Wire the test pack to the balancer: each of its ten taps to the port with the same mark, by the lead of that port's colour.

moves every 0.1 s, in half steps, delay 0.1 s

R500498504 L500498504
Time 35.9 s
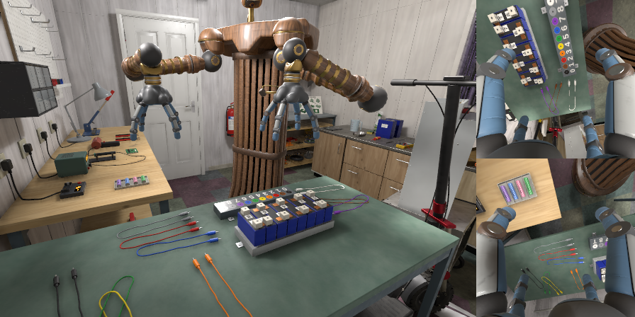C519 R421551479500600500584500446195t500390679i609500679m500609679r391500679e368491569 L549547472500600500416500555195t500610679i610500679m500390679r390500679e640518501

B502499503
B508497512
B516493524
B523490535
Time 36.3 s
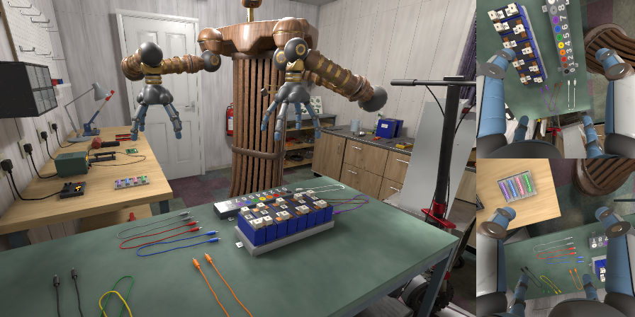C519 R423550476500600500585500448195t500390679i609500679m500609679r391500679e367491565 L551547472500600500415500552195t500610679i610500679m500390679r390500679e641518502

B530487544
B536486552
L498498502 B541484559
B544483564
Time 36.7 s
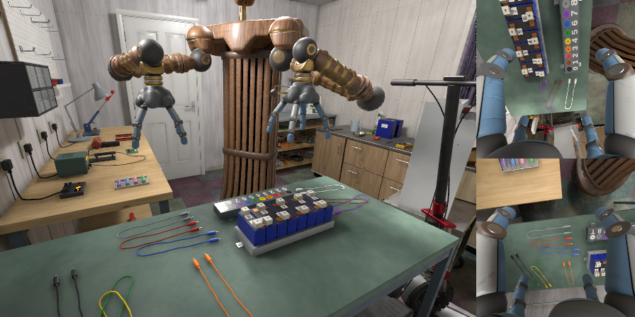C519 R431551453500600500592500460195t500390679i609500679m500609679r391500679e364491538 L559547468500600500408500540195t500610679i610500679m500390679r390500679e643518511

B545483567
B545483568
R500498504 B544483566
B542484562
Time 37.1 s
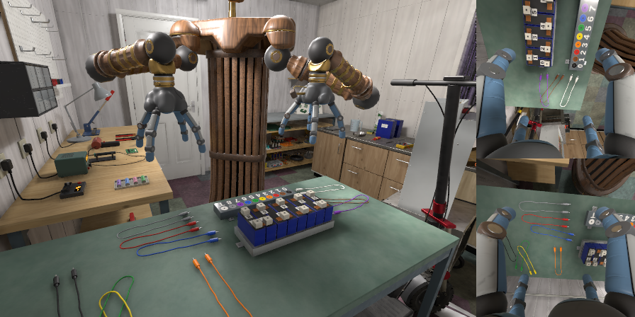C519 R450551425500600500598500480195t500390679i609500679m500609679r391500679e367491494 L572547466500600500402500520195t500610679i610500679m500390679r390500679e646518525

B538485556
B532487549
B526490539
B519492529
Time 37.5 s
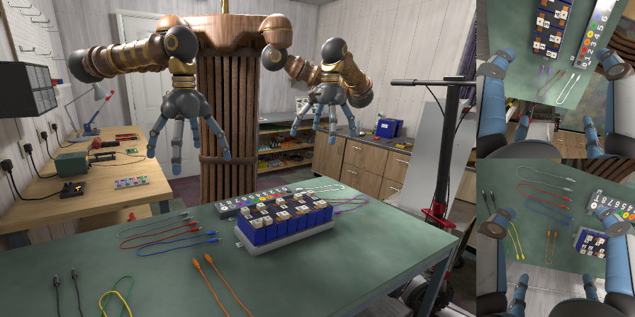C519 R469551406500600501600500497195t500390679i609500679m500609679r391500679e376491458 L582547466500600500400500503195t500610679i610500679m500390679r390500679e645519538

B511495518
B504498508
B501500508
B500500519
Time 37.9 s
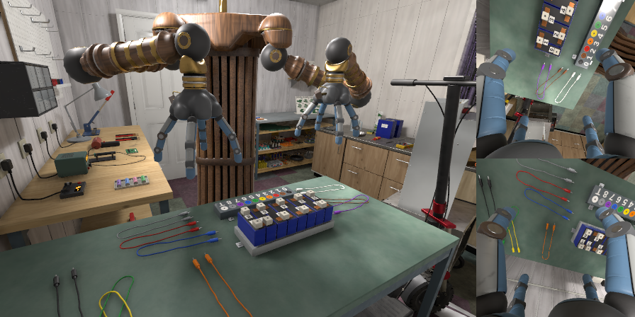C519 R475551401500600500600500501195t500390679i609500679m500609679r391500679e381491446 L585547467500600500400500499195t500610679i610500679m500390679r390500679e645519542

B501500534
B502500546
B502500555
B502500563
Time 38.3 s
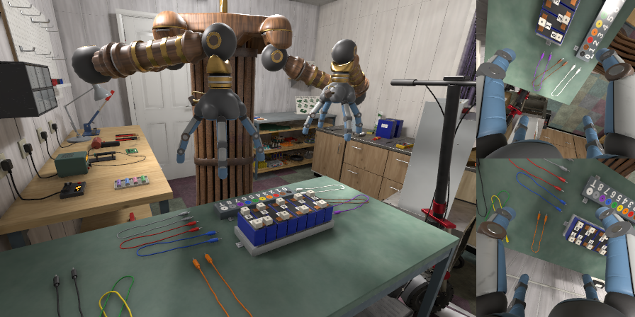C519 R494551401500600500599500513195t500390679i609500679m500609679r391500679e393491437 L597547479500600500401500487195t500610679i610500679m500390679r390500679e647518557

B502501569
B502501572
B502500573
B502500571
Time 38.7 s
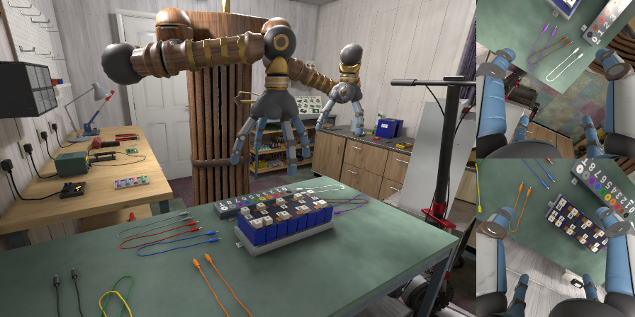C519 R531550407500600500594500534195t500390679i609500679m500609679r391500679e423491421 L614547505500600500406500466195t500610679i610500679m500390679r390500679e646518591

B502500567
B502501560
B502500552
B501500541
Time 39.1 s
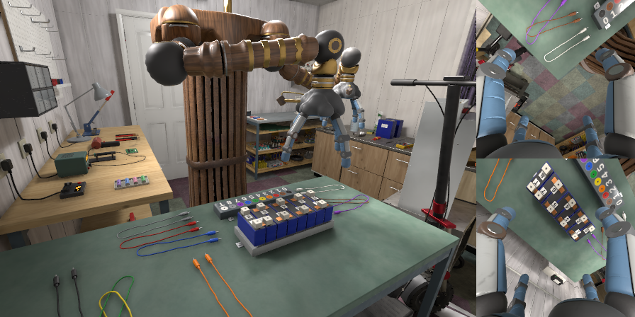C519 R562551419499600500586500552195t500390679i609500679m500609679r391500679e455491411 L624547532500600500414500448195t500610679i610500679m500390679r390500679e639519623

B500500528
B500501515
hold
hold
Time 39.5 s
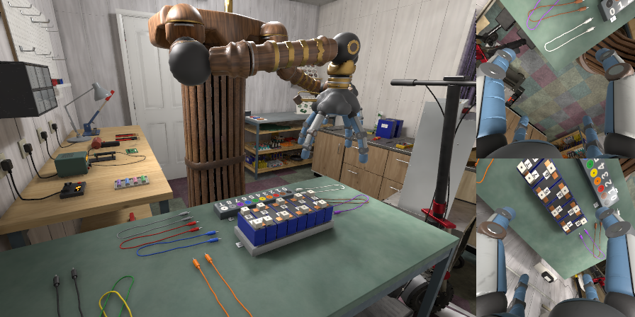C519 R573550426499600500582501558195t500390679i609500679m500609679r391500679e470491409 L627547543500600500418500442195t500610679i610500679m500390679r390500679e633519637

hold
hold
hold
hold
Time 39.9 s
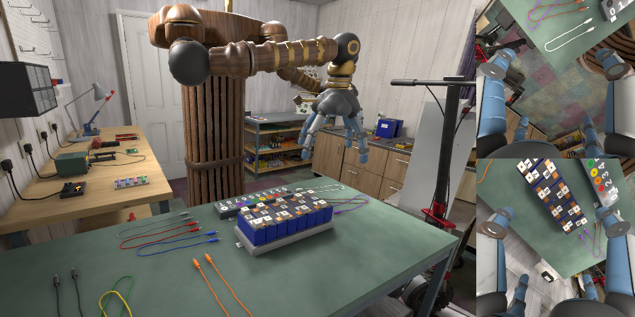C519 R573551425500600500582500558195t500390679i609500679m500609679r391500679e470491409 L627547542500600500418500442195t500610679i610500679m500390679r390500679e633518637

R496498500
R492498494
R483498489500504500500
R475498481500506502500
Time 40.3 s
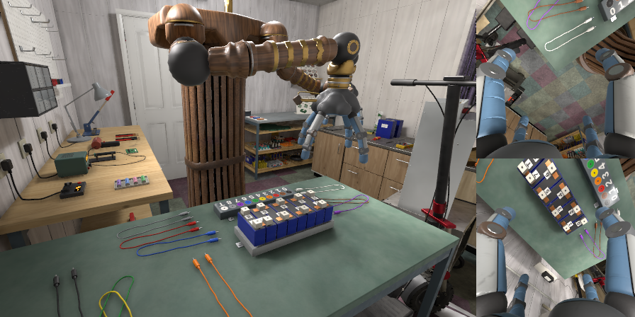C519 R572550425500600500582500558195t500390679i609500679m500609679r391500679e470491409 L627547542500600500418500442195t500610679i610500679m500390679r390500679e633518637

R467498474500506502500e480492495
R458496468502508504500e472486493
R448496462502510504500e466490494
R440496455500512504500e454488492
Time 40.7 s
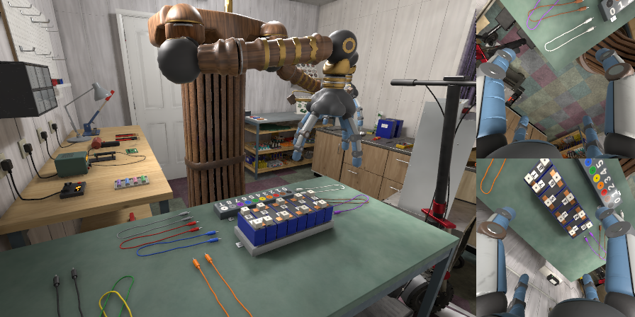C519 R565550418497600501585502553195t500390679i609500679m500609679r391500679e464489408 L627547542500600500418500442195t500610679i610500679m500390679r390500679e633518637

R432496451502514506500e448484492
R424496450502516506500e442484495
R415494448502518506500e438486497
R407494448504518508500e434486499
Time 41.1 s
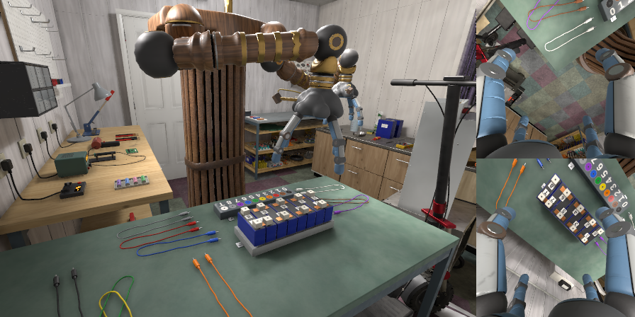C519 R550549407494600502590504542195t500390679i609500679m500609679r391500679e451486406 L627547542500600500418500442195t500610679i610500679m500390679r390500679e633519637

R399496449504520508500e430484501
R394494451502520508500e428480503
R388494453502520508500e424480508
R386492457504522508500e422480512
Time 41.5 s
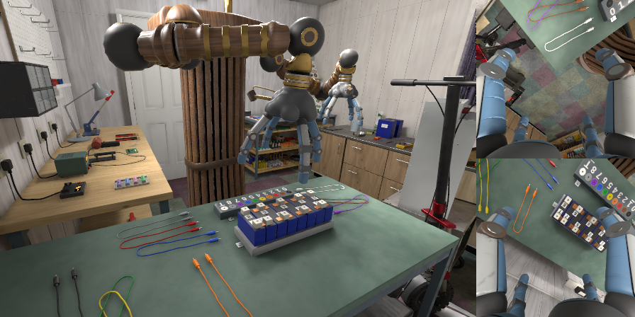C519 R528549395489599506595509529195t500390679i609500679m500609679r391500679e434482406 L627547542500600500418500442195t500610679i610500679m500390679r390500679e633519638

R382492461506524508500e421478516
R380494468506522508500e427480517
R381492474506522508500e427484521
R383492481506522508500e425482526
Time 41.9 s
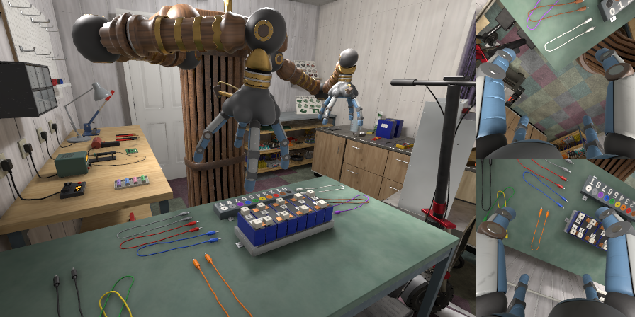C519 R502547386486598513598513512195t500390679i609500679m500609679r391500679e415478409 L627547542500600500418500442195t500610679i610500679m500390679r390500679e633519638

R385492485504522508500e431478527
R389492491504522508500e435482529
R394492497506520508500e437484531
R400492501506518506500e447484528
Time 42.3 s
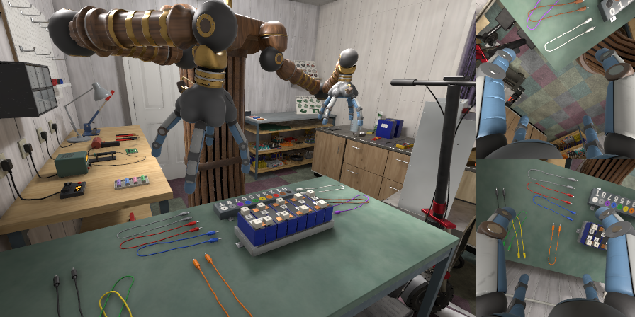C519 R477546383484597519598518495195t500390679i609500679m500609679r391500679e397474416 L627547542500600500418500442195t500610679i610500679m500390679r390500679e633519638

R408494502506518506500e449484530
R416494508506518506500e457484528
R426492509504516504500e459486528
R434492511504512504500e465486526
